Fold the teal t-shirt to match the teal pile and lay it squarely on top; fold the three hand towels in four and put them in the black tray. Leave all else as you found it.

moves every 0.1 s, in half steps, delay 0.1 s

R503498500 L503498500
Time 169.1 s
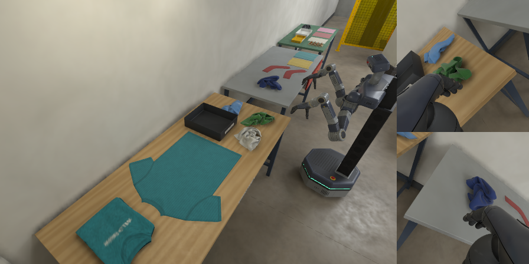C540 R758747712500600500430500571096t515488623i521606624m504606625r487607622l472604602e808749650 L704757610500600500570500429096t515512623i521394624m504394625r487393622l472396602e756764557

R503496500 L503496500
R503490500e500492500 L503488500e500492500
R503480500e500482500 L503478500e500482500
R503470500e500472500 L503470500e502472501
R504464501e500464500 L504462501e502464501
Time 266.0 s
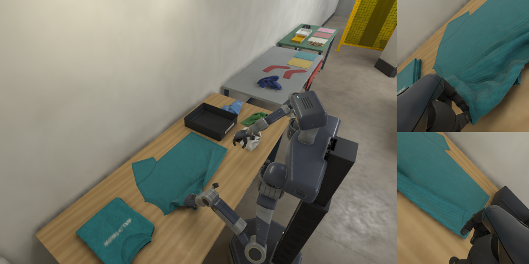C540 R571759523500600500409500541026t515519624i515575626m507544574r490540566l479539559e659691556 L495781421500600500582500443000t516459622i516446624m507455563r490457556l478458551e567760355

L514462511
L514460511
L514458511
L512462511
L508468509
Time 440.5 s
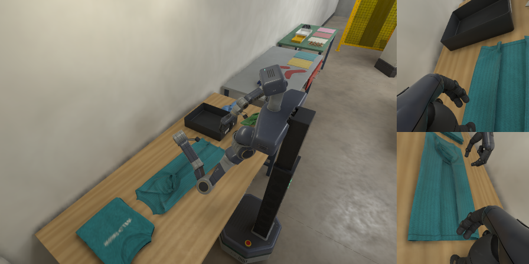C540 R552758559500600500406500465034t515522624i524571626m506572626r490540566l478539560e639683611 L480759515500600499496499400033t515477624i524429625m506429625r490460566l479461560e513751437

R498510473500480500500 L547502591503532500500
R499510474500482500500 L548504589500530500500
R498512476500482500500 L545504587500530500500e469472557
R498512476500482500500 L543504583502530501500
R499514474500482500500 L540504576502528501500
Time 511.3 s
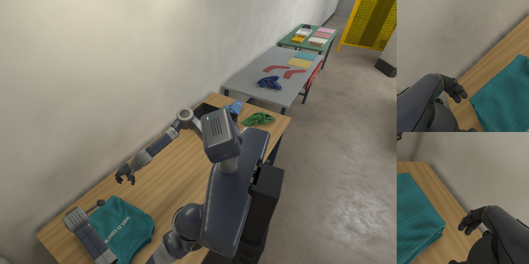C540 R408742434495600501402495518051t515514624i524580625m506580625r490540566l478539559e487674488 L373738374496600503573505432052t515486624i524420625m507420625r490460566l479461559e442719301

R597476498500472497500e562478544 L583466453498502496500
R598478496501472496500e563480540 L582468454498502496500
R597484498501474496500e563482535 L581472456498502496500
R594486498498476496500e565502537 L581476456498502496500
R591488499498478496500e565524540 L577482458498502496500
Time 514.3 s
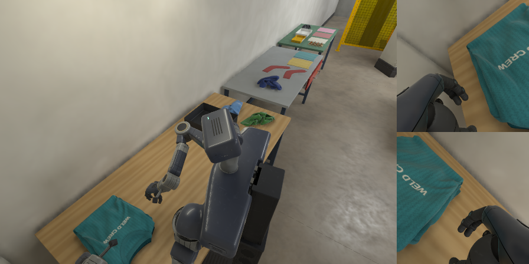C540 R442765420500600500411501546044t515517624i523576625m506577625r490540566l479539559e483697483 L390763336500600500587500450043t515483624i524424625m506424625r490460566l479461559e477740291

R490558493500522500500 L483562502499494502500
R492556494502520501500 L485558504500494500500
R494552495502520501500 L486554505500494500500
R495548496500518500500 L489548504500494503500
R497540498499514502500e496524479 L494542505500494503500e502510511
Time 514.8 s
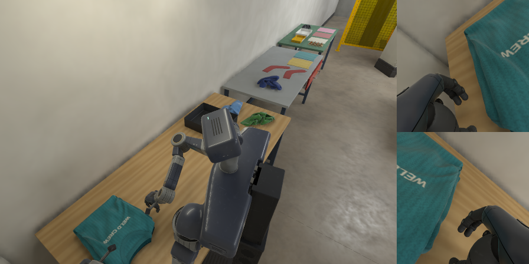C540 R439781418500600500423500563044t515517624i523576625m506577625r490540567l479539559e479708474 L385780337501600500589499455044t515483624i524424625m506424625r490460566l479461559e478745297

R500522500499508502500 L498524506
hold
hold
R502498501
hold
hold
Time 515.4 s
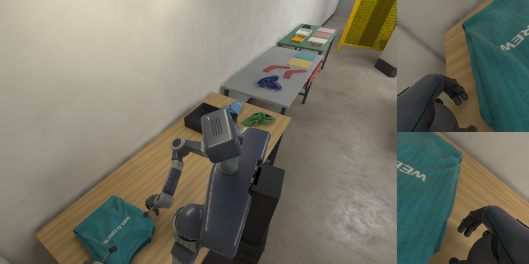C540 R438787418500600500427500569044t515517624i523576625m506577625r490540567l479539559e479712471 L384786338500600500590500457044t515483624i524424625m506424625r490460566l479461559e479747298

R500500500 L500498500
hold
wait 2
R497498500 L500498507
R490498500 L498498513
R486498499 L498500516
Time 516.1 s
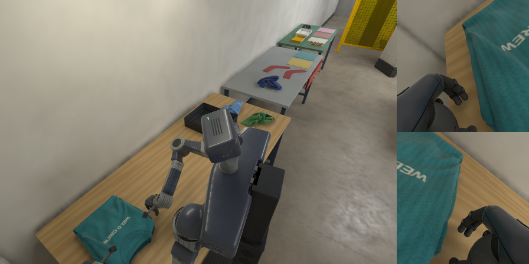C540 R438787418500600500427500568044t515517624i523576625m506577625r490540567l479539559e478712471 L383786338500600500591500457044t515483624i524424625m506424625r490460566l479461559e478746298

R486498499 L500500517
R486498495 L503498520
R490498490 L507496518498500499500
R491498488 L511498516
R492498487 L512498517500500500500
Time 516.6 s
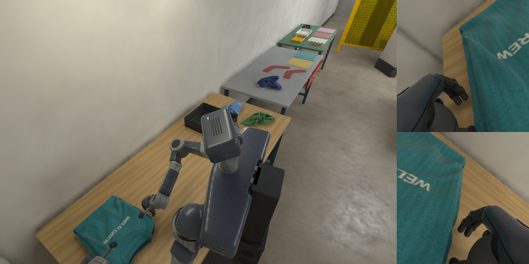C540 R433787416500600500427500568044t515517624i523576625m506577625r490540567l479539559e477712468 L383786343500600500591500458044t515483624i524424625m506424625r490460566l479461559e476747300

R494498485 L514498518
R494498485e490496480 L514496518
R491498486 L512496517
R491498486 L514498515
R492498487 L512498514
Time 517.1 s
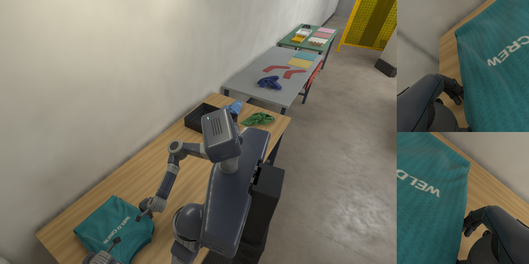C540 R430786412500600500427500568044t515517624i523576625m506577625r490540567l479539559e475711464 L386786347500600500591500458044t515483624i524424625m506424625r490460566l479461559e477748301

R496498489 L510496513
R498498493i501500500 L509498512
Lt504501500
R499498494t504500500 Li501501500
Rt504500501 Lt506501501
R501498498t505500501i502500501 L503500502t507502501
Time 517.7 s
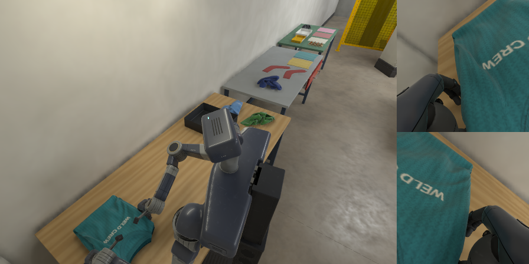C540 R429786411501600500427500569044t512518624i522576625m506577625r490540567l479539559e474712462 L387785349500600499591500458043t511482624i523423625m506424625r490460566l479461559e478749302

R512496511 L492496487
R521492526t506499500i502499500 L483492472t507501500
R525484534500496500500t502499500e513486540 L485484474500502500500
R523474530502488501500t499499500i499500500e510474540 L494474485500504500500t498500500i500499500m500499500
R520460523500482500500t497499500i499501500 L505460494500506500500t497500500
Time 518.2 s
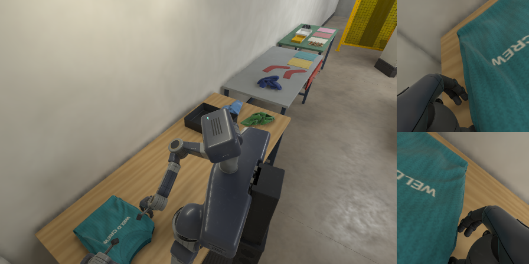C540 R432784415500600500426500568044t518517625i525576626m506577625r490540567l479539559e476711468 L384784344501600500590499457044t519483624i524424625m506424625r490460566l479461559e476747300

R520448517500478500500i499501500m500501500 L512448497499506502500e491482478
R520434513500476500500 L518436496499506502500e493478477
R523426510500474500500i500501500 L522428497500508500500t499501500i500499500m500499500e490476477
R524428511500472500500t500499500 L525426497501510498500e490476477
R525432514500472500500i500501500m500501500 L527430498501510498500i499499500e490476477
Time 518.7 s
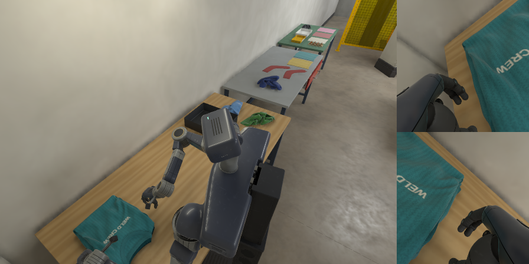C540 R437769419500600500414500550046t515517625i524577626m506577625r490540567l479539559e480700479 L387769343500600499587500451045t516483624i524423625m506423625r490460566l479461559e474742295

R526438515500472500500 L528432499500510500500t500501500e490476477
R530444517500470500500t500499500i500501500m500501500 L531434499500510500500t500501500i500499500m500499500e491476478
R531446519501470498500 L534436498500510500500t500501500e492476481
R531448519500472500500t500499500i500501500m500501500 L537440501500510500500t500501500i500499500m500499500e493476482
R532452517500472500500 L540442503501510498500i500499500
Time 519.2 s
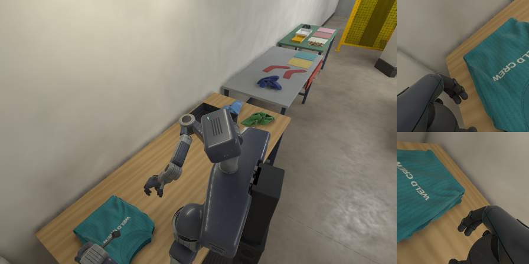C540 R445752423500600500403500524048t515515625i524578626m506579625r490540567l479539559e490687492 L395751342500600500582500443048t515485624i524422625m506421625r490460566l479461559e472736289

R534454518500472500500t500499500i500501500m500501500 L542442504501510498500t500501500i500499500m500499500
R534458518500474500500 L542446504498510499500i500499500
R532464517500474500500t500499500i500501500e562470534 L542450504498510499500t500501500i500499500
R530468517498476499500 L542454504500510500500
R530470517498478499500t500499500i500501500m500501500 L540456503500508500500t500501500i500499500m500499500
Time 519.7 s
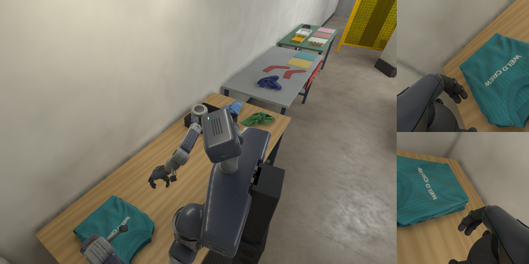C540 R453740428499600501400499498050t515514625i524579626m506580625r490540567l479539559e506678502 L406735343500600499576500435050t515486624i524421625m506420625r490460566l479461559e471730284

R529474515500480500500 L539462505501508498500
R524478511500484500500 L534468505501508498500
R514488508500490500500 L520480503
hold
hold
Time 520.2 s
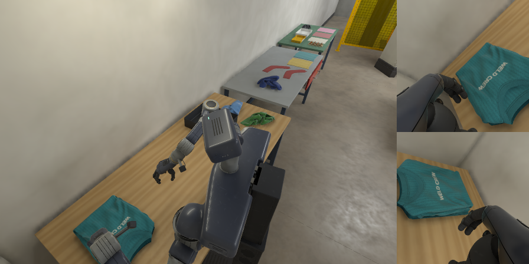C540 R459734431499600500402499481051t515514625i524580626m506580625r490540567l479539559e520675507 L415726344500600500572500430052t515486624i524420625m506420625r490460566l479461559e471726282

R501500498
hold
hold
hold
R504500501
hold
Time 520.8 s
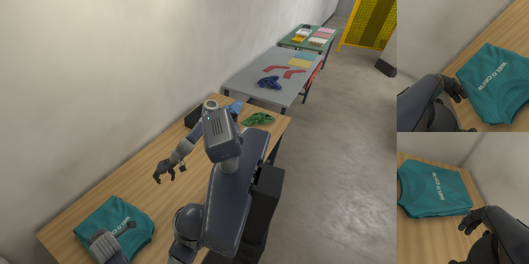C540 R459734431500600500402500481051t515514625i524580626m506580625r490540567l479539559e520675507 L415726344500600500572500430052t515486624i524420625m506420625r490460566l479461559e470726282

hold
hold
Re497514500
Re496528502
hold
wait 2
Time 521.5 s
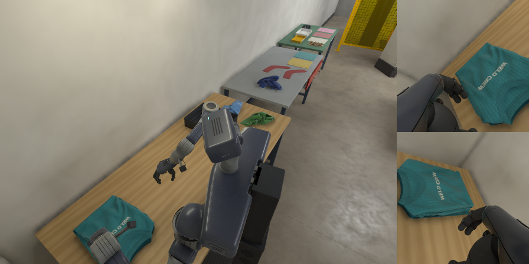C540 R459734431500600500402500481051t515514625i524580626m506580625r490540567l479539559e519679508 L415726344500600500572500430052t515486624i524420625m506420625r490460566l479461559e471726282

B500499500
B498495499
B495489498
B491482497
B488475495
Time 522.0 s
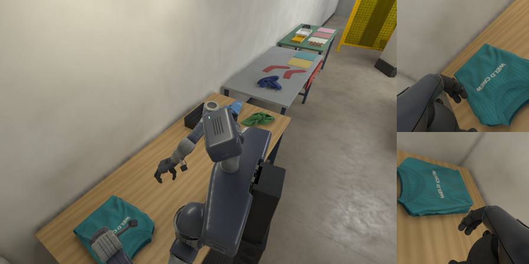C540 R462734433500600501402500482051t515514625i524580626m506580625r490540567l479539559e522679510 L416727346501600500571500430052t515486624i524420625m506420625r490460566l479461559e472726284

B485468493
B482463493
B480457492
B478452491
B475448490
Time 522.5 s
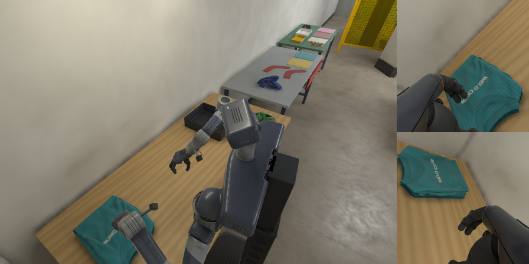C540 R481734450500600500401500484051t515514625i524580626m506580625r490540567l479539559e541679523 L433726364500600500569500428052t515486624i524420625m506420625r490460566l479461559e485726299

B473445489
B472442488
B471440488
B470438488
B470437488
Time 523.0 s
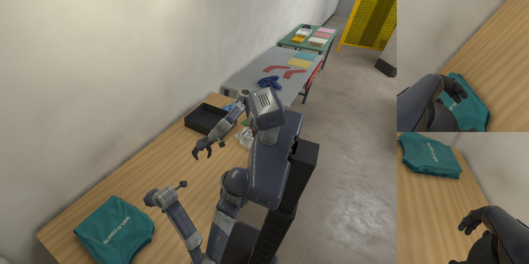C540 R511734475500600500401500489051t515514625i524580626m506580625r490540567l479539559e573679545 L460726392500600500566500425052t515486624i524420625m506420625r490460566l479461559e509726323

B470437487
B471438487
B472440488
B472443489
B474446490
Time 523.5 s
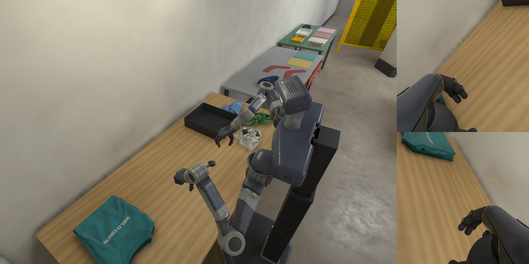C540 R545734501500600500400500494051t515514625i524580626m506580625r490540567l479539559e610679568 L490726420500600500563500422052t515486624i524420625m506420625r490460566l479461559e535726349

B476449490
B478453491
B480459492
B483465493
B486470494
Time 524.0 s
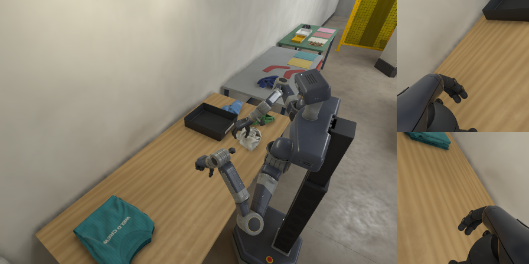C540 R572734520499600500400499497051t515514625i524580626m506580625r490540567l479539559e641679584 L514726441500600500560500420052t515486624i524420625m506420625r490460566l479461559e557726369

B489476495
B492484497
B496491498
hold
hold
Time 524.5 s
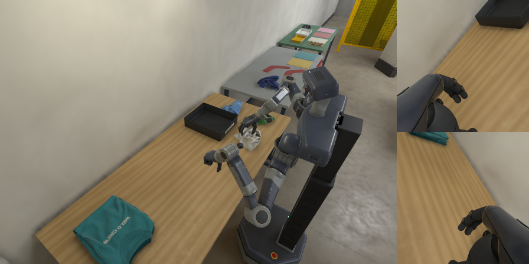C540 R582734526499600500400499498051t515514625i524580626m506580625r490540567l479539559e654679591 L523726448500600500559500419052t515486624i524420625m506420625r490460566l479461559e567726377

hold
hold
R507498500500500500500
hold
hold
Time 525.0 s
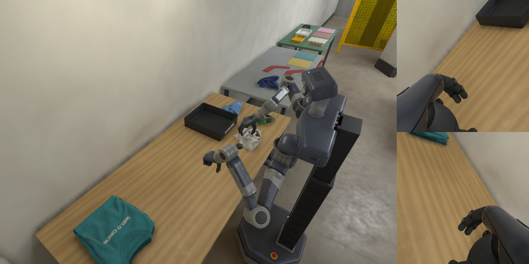C540 R582734526500600500400500499051t515514625i524580626m506580625r490540567l479539559e654679591 L522726447500600500559500419052t515486624i524420625m506420625r490460566l479461559e567726377

hold
R516502519500504500500
R533504543500508500500m500499500
R545506554500510500500
R550508560500510500500t500501500i500499500e605508494
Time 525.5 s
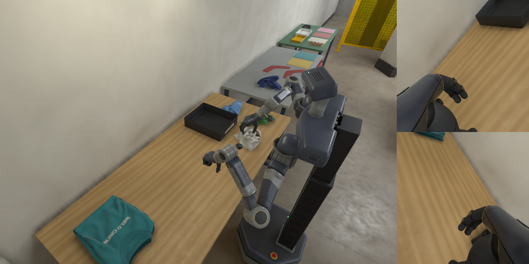C540 R586735532500600500400500503051t515514625i524580626m506580625r490540567l479539559e661680592 L522727447500600500559500419052t515486624i524420625m506420625r490460566l479461559e567726377

R552508567500510500500e620506483
R551508571500512500500t500502500m500499500e620508471
R554508571500512500500t500501500e621510459
R556508575500514500500t500501500i500499500e615506447
R558510576500514500500
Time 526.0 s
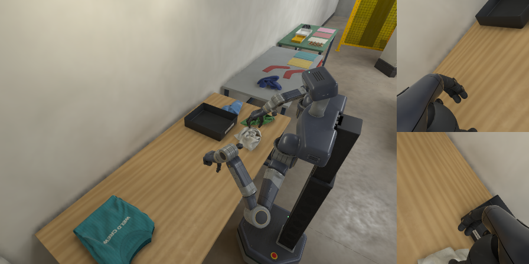C540 R600737551500600500401500513049t515515625i524579626m506579625r490540567l479539559e694682585 L522726448500600500559500419052t515486624i524420625m506420625r490460566l479461559e567726377

R558510576500514500500t500501500m500499500
R556508575500512500500
R553508573501512498500i500499500e561502443
R549508567501512498500e547500451
R545508559501510498500e537514458
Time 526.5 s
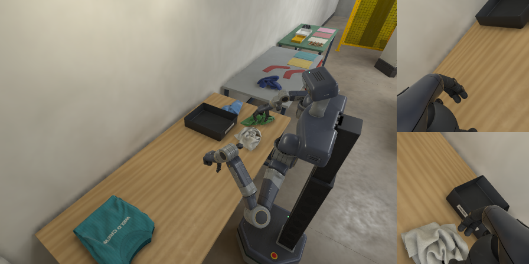C540 R616740572500600500403500526047t515516625i524578626m506578625r490540567l479539559e718685567 L522726448500600500559500419052t515486624i524420625m506420625r490460566l479461559e567726377

R527504533500506500500e515542476
R510500510e502570491
Re490582497
Re485584496
Re481582496
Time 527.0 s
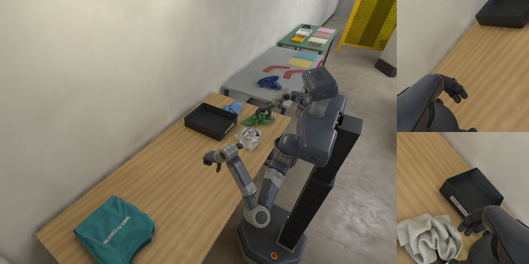C540 R620741578500600500404500530047t515516625i524578626m506578625r490540567l479539559e722699561 L522726448500600500559500419052t515486624i524420625m506420625r490460566l479461559e567726377

Re475582493
Re469580491
Re463576492
Re459572491
Re456568489
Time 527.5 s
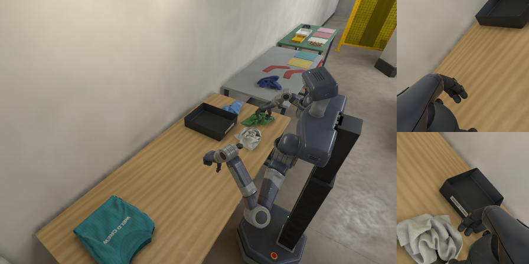C540 R620741578500600500404500529047t515516625i524578626m506578625r490540567l479539559e715722558 L522726448500600500559500419052t515486624i524420625m506420625r490460566l479461559e567726377

Re453562489
Re450558490
Re447554487
Re445550486
R506500505501502498500e454540488
